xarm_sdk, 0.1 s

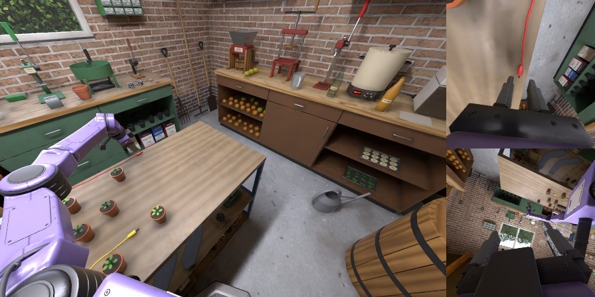R 311 -367 561, 37 78 -51, -89 14 -44, 94. L 586 646 71, 32 6 -94, 48 85 22, 30. Base. Head 15 42. Camera 131 22 606, 72 19 -67, 26 -97 0
right.set_servo_cartesian([311.0, -366.7, 561.1, -139.3, 48.1, -66.4])
right.set_gripper_position(850)
left.set_servo_cartesian([586.5, 645.7, 70.6, 167.0, 14.2, 147.2])
left.set_gripper_position(268)
base.move(0.0, 0.0, 0.0)
head.move(15.1, 42.1)

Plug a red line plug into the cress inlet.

right.set_servo_cartesian([310.6, -367.1, 561.1, -139.2, 48.1, -66.4])
left.set_servo_cartesian([586.2, 645.2, 66.1, 167.5, 14.9, 148.6])
